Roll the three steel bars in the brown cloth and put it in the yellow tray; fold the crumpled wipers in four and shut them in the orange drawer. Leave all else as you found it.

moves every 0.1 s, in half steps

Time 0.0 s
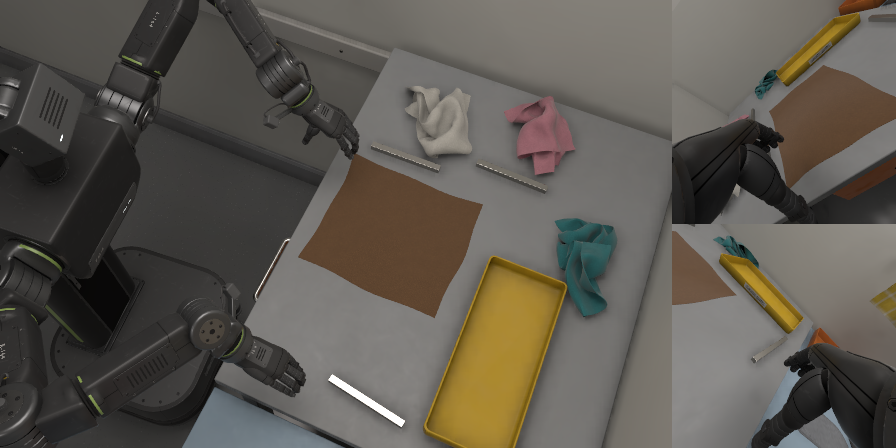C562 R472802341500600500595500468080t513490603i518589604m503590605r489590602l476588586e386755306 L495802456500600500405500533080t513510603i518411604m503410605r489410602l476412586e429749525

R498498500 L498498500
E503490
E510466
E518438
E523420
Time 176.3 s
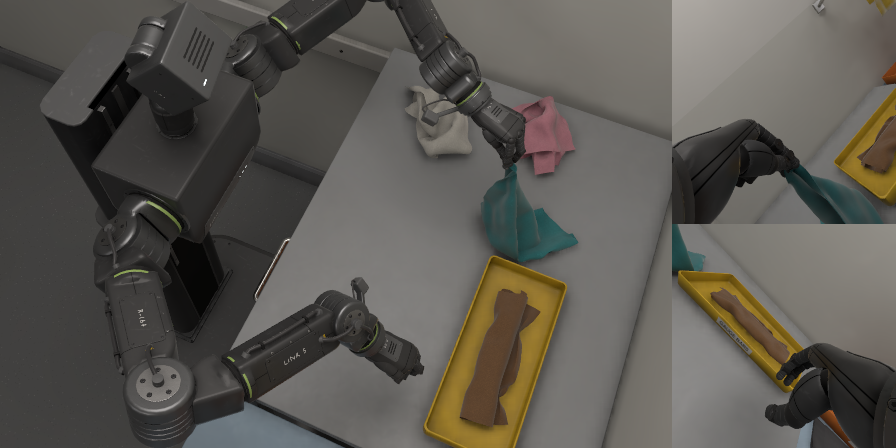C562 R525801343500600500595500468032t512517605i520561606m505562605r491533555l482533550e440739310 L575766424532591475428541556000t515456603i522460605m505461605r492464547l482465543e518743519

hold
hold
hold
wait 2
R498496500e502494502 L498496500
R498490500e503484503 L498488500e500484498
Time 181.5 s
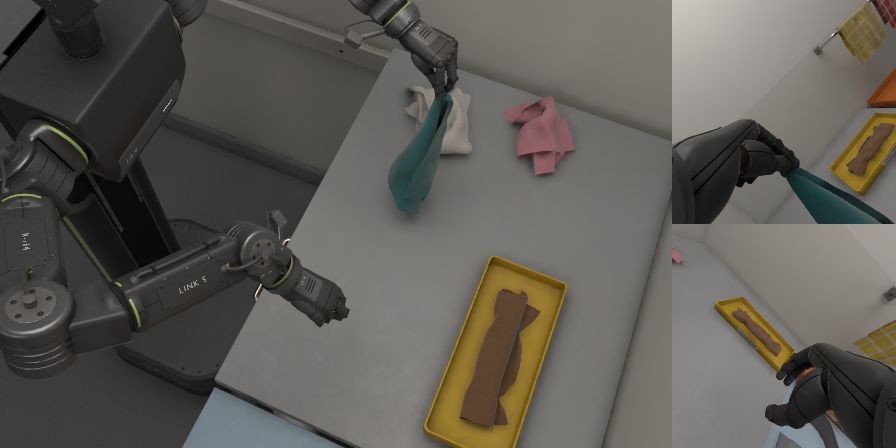C562 R493768356500600500594500467032t512517605i520561606m505562605r491533555l482533550e408705325 L542732437533591474430542558000t515456603i522460605m505461605r492464547l482465543e486710533

hold
hold
hold
E499496
E494483
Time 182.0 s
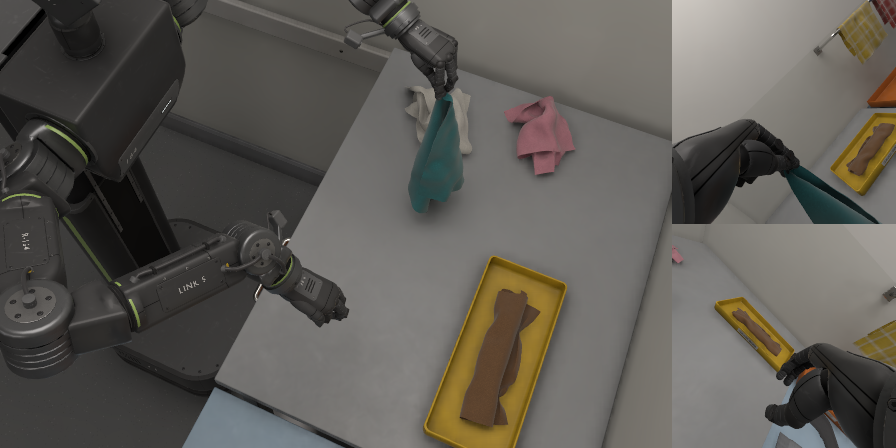C562 R493768356500600500594500467032t512517605i520561606m505562605r491533555l482533550e408705325 L542732437533591474430542558000t515456603i522460605m505461605r492464547l482465543e486710533

E489470
E487467
hold
hold
hold
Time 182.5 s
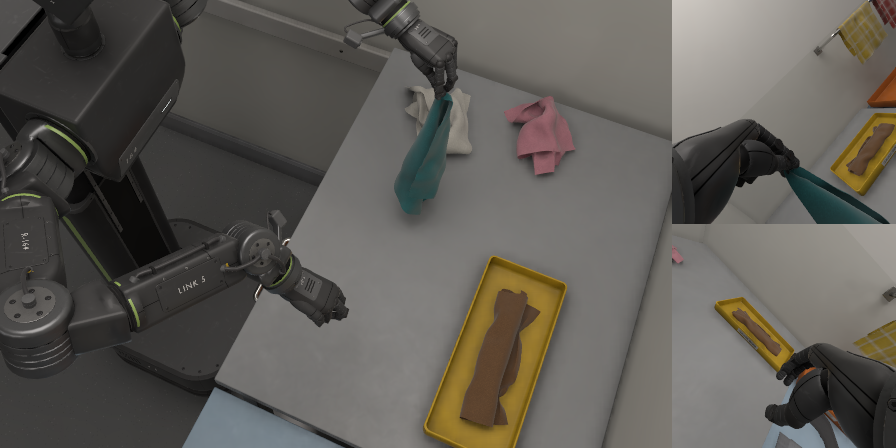C562 R493768356500600500594500467032t512517605i520561606m505562605r491533555l482533550e408705325 L542732437533591474430542558000t515456603i522460605m505461605r492464547l482465543e486710533

hold
hold
hold
hold
hold
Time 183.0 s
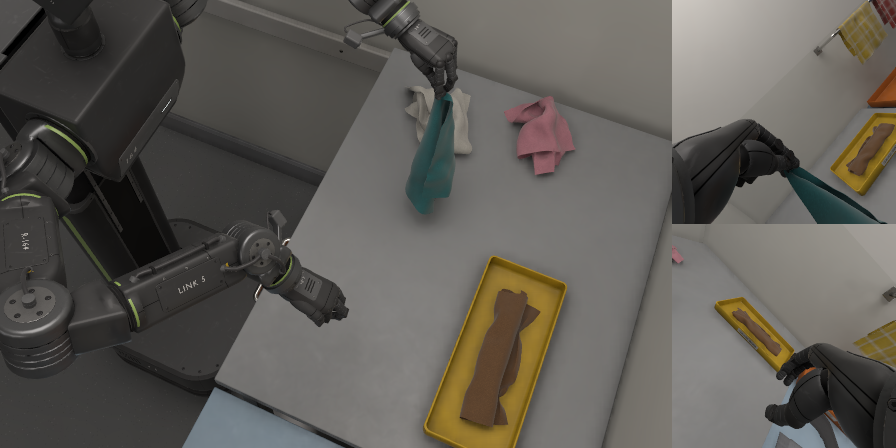C562 R493768356500600500594500467032t512517605i520561606m505562605r491533555l482533550e408705325 L542732437533591474430542558000t515456603i522460605m505461605r492464547l482465543e486710533

hold
hold
hold
hold
hold
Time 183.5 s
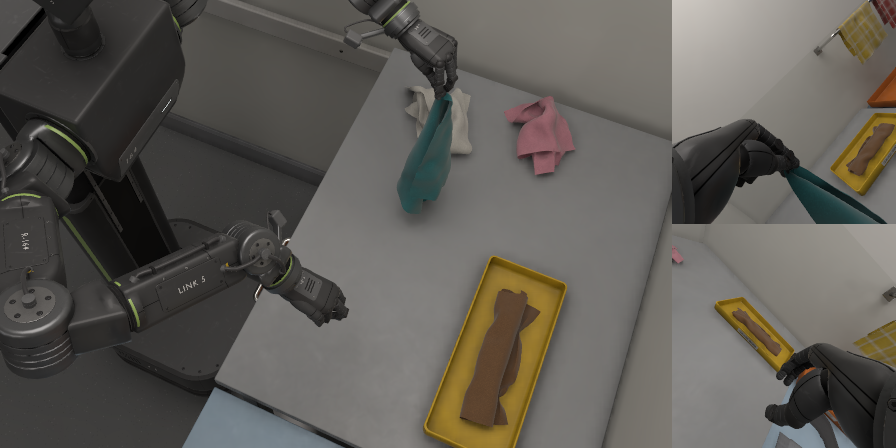C562 R493768356500600500594500467032t512517605i520561606m505562605r491533555l482533550e408705325 L542732437533591474430542558000t515456603i522460605m505461605r492464547l482465543e486710533

hold
hold
hold
hold
hold
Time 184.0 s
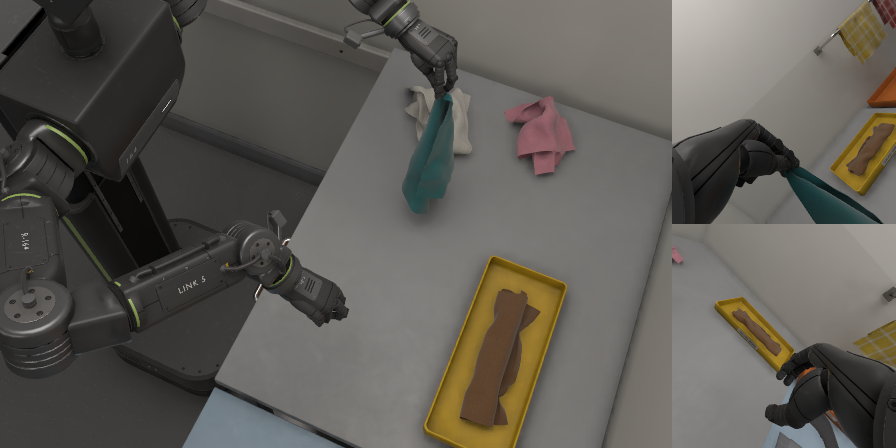C562 R493768356500600500594500467032t512517605i520561606m505562605r491533555l482533550e408705325 L542732437533591474430542558000t515456603i522460605m505461605r492464547l482465543e486710533

hold
hold
hold
hold
hold
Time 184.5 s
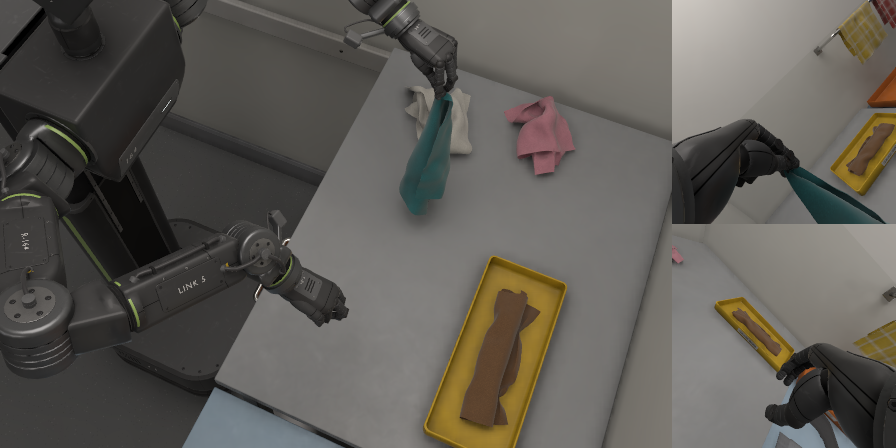C562 R493768356500600500594500467032t512517605i520561606m505562605r491533555l482533550e408705325 L542732437533591474430542558000t515456603i522460605m505461605r492464547l482465543e486710533

hold
hold
hold
hold
hold
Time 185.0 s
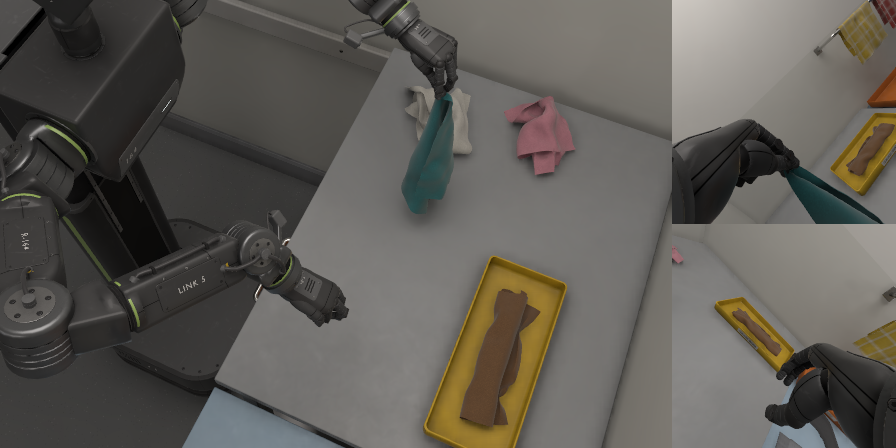C562 R493768356500600500594500467032t512517605i520561606m505562605r491533555l482533550e408705325 L542732437533591474430542558000t515456603i522460605m505461605r492464547l482465543e486710533

hold
hold
hold
hold
hold
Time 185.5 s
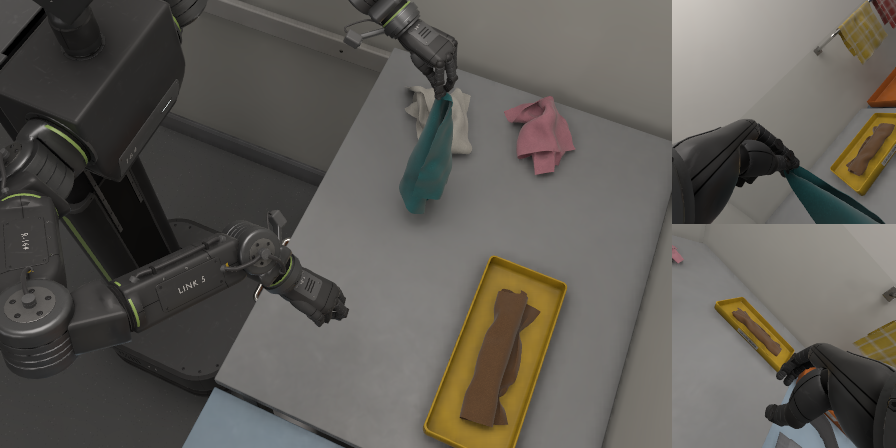C562 R493768356500600500594500467032t512517605i520561606m505562605r491533555l482533550e408705325 L542732437533591474430542558000t515456603i522460605m505461605r492464547l482465543e486710533

hold
hold
hold
hold
hold
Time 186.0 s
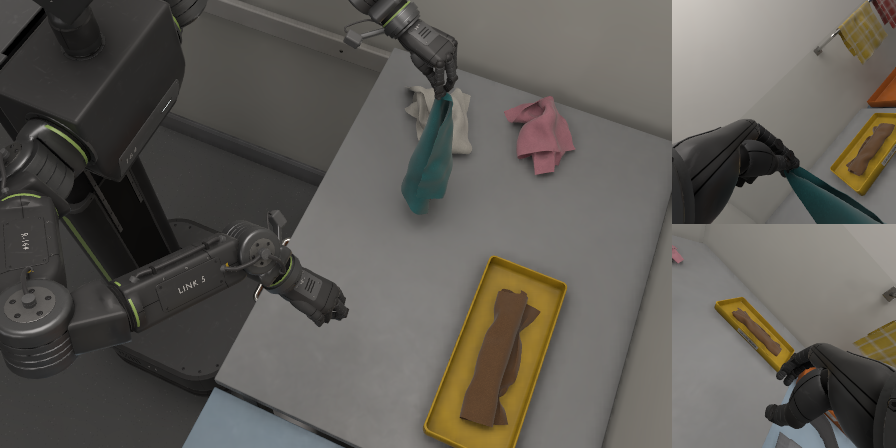C562 R493768356500600500594500467032t512517605i520561606m505562605r491533555l482533550e408705325 L542732437533591474430542558000t515456603i522460605m505461605r492464547l482465543e486710533

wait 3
Rt501498500i500503500m500498499
Rt500491501i498511501m499487492
Rt500481500i496521500m499479478
Rt500477499i495520499m500477465
Rt501482498i495517497m501487467
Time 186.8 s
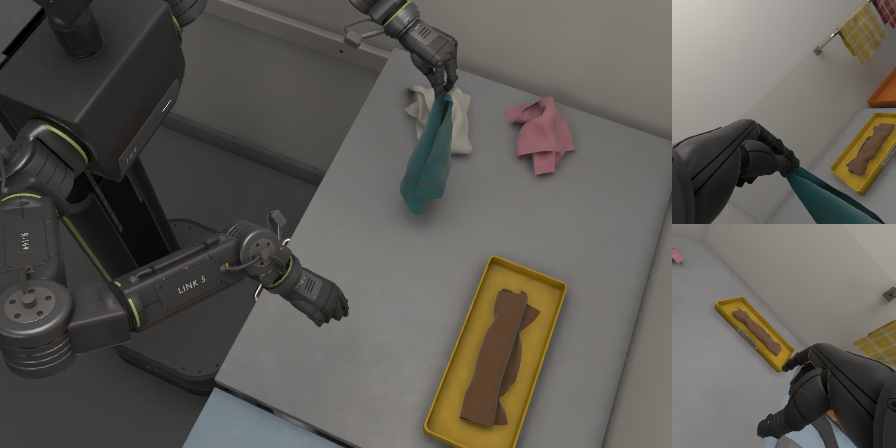C562 R493768356500600500594500467050t512497605i515582606m505538578r491533555l482533550e408705325 L542732437533591474430542558000t515456603i522460605m505461605r492464547l482465543e486710533

Rt501488498m501495481
Rm500500491
Rm500500496
hold
Rt500501500
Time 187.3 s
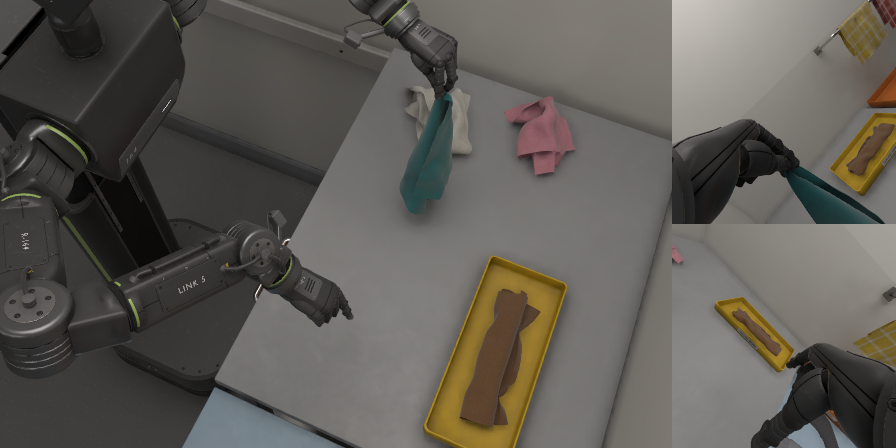C562 R493768356500600500594500467061t513489603i513589604m505537562r491533555l482533550e408705325 L542732437533591474430542558000t515456603i522460605m505461605r492464547l482465543e486710533

R497502505501496498500t500506501i500494501 L494498500
R495506512500490494500t500511501i500489501 L491498496
R493514521503482489500t499515501i499489501 L483496490500502500500
R492520531504472484500t499513500i499488500 L475496486
R490526538505464480500t500512500i500487500 L470496481
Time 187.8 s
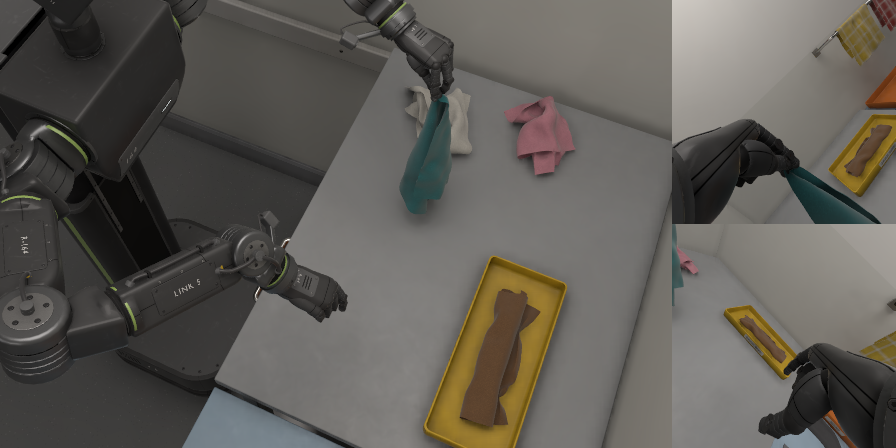C562 R493771360506600501597495477037t512505604i512574605m505537562r491533555l482533550e406707323 L540732436532591473430542558000t515456603i522460605m505461605r492464547l482465543e486710533

R489528543506460477500t500504500i500495500 L467496480500502500500
R489530543506460477500t501513499i501488499m500500498r500501498l501500499 L465496481500504500500
R490530544506460477500t500504500i500497500m500500501r500501500l501500500 L465496481
R490530544506460477500t500507500i500492500m500500499 L466496483500504500500
R490530546506458476500t501514498i502485498m500500498r500500498l500500498 L468496482
